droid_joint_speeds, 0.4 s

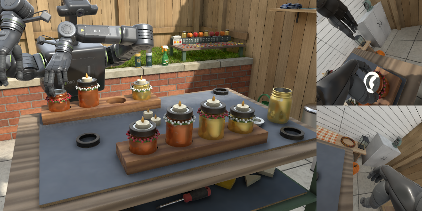R joints 152 56 -105 106 84 -109 86, 480 -337 1077, 1 0 -100, 69 -73 1, 58, tips 15 10 125, 21 82 126, 4 82 126, -12 84 122, -26 82 111. L joints 124 -1 -79 105 79 -78 68, 362 -181 979, 1 -1 -100, -72 69 -2, 64, tips 15 -7 124, 24 -86 126, 6 -87 126, -10 -41 61, -22 -40 55. Torso joints 152. Base. Camera 1361 -455 1290, -75 56 -36, 60 80 0

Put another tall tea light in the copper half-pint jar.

[0.00, 0.00, 0.00, 0.00, 0.00, 0.00, 0.00, 0.48, 0.000, 0.004, -0.001, 0.000, -0.006, -0.001, 0.000, -0.004, -0.001, 0.000, -0.003, 0.000, 0.000, -0.007, -0.001, 0.17, 0.06, 0.11, -0.11, 0.22, -0.08, -0.10, 0.12, 0.000, 0.023, 0.000, 0.000, -0.024, 0.000, 0.000, -0.023, 0.000, 0.000, 0.001, 0.008, -0.001, 0.001, 0.007, -0.001, 0.000, 0.000, 0.000]
